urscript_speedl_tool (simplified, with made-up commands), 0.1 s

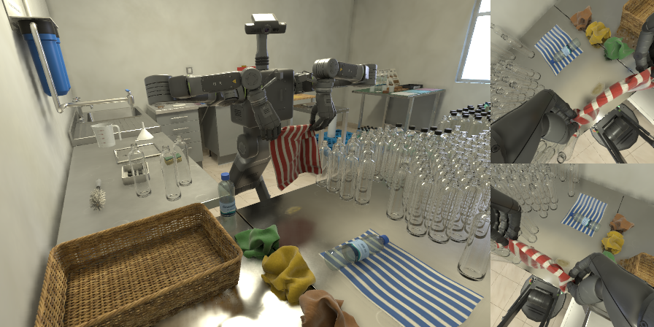R 88 270 953, 5 80 60, 47 51 -72, 0, tips 16 48 120, 22 60 125, 4 57 124, -13 54 122, -27 56 110. L 259 271 1021, -28 84 46, -32 -53 78, 0, tips 14 -41 122, 20 -52 126, 3 -50 126, -13 -47 122, -28 -49 109. Base. Camera 604, -2 38 93, 100 4 0

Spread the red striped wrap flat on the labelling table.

right: speedl(in_tool([-0.017, 0.028, 0.039, 0.00, 0.00, 0.00]), a=5)
right: rq_move(255)
right: set_thumb([0.000, 0.000, 0.000])
right: set_index([0.000, 0.000, 0.000])
right: set_middle([0.000, 0.000, 0.000])
right: set_ring([0.000, 0.000, 0.000])
right: set_little([0.000, 0.000, 0.000])
left: speedl(in_tool([-0.008, -0.051, 0.064, 0.00, 0.00, 0.00]), a=5)
left: rq_move(255)
left: set_thumb([0.000, 0.000, 0.000])
left: set_index([0.000, 0.000, 0.000])
left: set_middle([0.000, 0.000, 0.000])
left: set_ring([0.000, 0.000, 0.000])
left: set_little([0.000, 0.000, 0.000])
set_base([0.000, 0.000, 0.00])
